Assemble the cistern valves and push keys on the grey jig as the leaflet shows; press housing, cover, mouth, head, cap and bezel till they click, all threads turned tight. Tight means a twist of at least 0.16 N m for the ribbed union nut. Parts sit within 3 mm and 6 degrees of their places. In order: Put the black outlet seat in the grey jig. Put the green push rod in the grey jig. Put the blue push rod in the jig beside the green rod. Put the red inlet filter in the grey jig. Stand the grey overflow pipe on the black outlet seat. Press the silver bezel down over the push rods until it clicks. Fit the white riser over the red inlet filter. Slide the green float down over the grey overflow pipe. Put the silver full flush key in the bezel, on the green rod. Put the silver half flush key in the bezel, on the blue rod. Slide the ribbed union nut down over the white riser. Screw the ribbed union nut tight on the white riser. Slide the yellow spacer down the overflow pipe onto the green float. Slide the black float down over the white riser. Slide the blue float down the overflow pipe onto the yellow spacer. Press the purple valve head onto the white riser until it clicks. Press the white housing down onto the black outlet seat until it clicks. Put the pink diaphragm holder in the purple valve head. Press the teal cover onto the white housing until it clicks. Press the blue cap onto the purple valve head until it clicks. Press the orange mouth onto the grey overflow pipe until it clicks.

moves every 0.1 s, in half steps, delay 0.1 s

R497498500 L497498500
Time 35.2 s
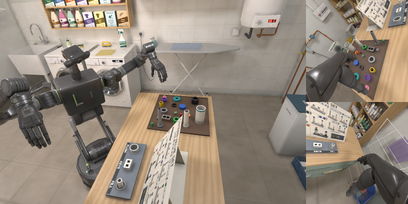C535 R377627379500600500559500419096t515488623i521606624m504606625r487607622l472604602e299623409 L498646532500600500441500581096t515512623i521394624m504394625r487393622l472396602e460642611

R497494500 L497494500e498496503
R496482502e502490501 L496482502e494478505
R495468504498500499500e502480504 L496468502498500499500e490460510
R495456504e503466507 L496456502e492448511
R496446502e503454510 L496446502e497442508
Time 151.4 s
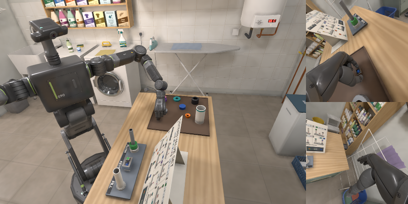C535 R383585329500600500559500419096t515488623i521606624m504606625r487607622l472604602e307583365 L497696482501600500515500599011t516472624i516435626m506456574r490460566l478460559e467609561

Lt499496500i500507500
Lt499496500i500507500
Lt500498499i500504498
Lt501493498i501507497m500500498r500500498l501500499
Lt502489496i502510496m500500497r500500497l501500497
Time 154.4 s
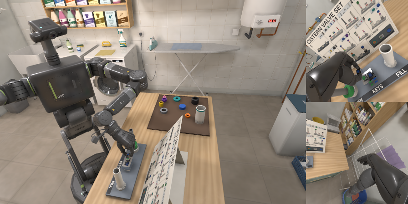C535 R383586328500600500559500419096t515488623i521606624m504606625r487607622l472604602e307582365 L456677385500600500404499526007t515469624i516440626m506455562r490457555l478458550e470615460

L487528494500486500500
L497510500
hold
hold
hold
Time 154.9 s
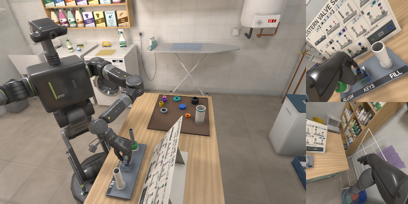C535 R383585329500600500559500419096t515488623i521606624m504606625r487607622l472604602e307582365 L454680384500600500402500520007t516469624i516439626m506455562r490457555l478458550e468618458

L503508507485504504500
L505518511471504506500
L505520513474502506500
L503512510
L501506506500502500500
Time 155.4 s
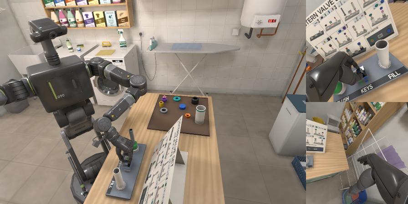C535 R383585329500600500559500419096t515488623i521606624m504606625r487607622l472604602e307582365 L455684385496599486402500522007t516469624i516439626m506455562r490457555l478458550e472621464

L499504502507500497500
L498502496518500496500
L497502493526500494500
L499498494520500497500
L500498500508500499500
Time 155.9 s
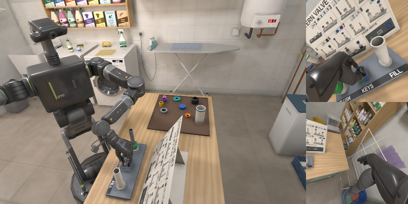C535 R383586328500600500559500419096t515488623i521606624m504606625r487607622l472604602e307582365 L454685385499600500403499522007t516469624i516439626m506455562r490457555l478458550e468621459

hold
hold
hold
Lt500495499i501505499
Lt499500500i500501500
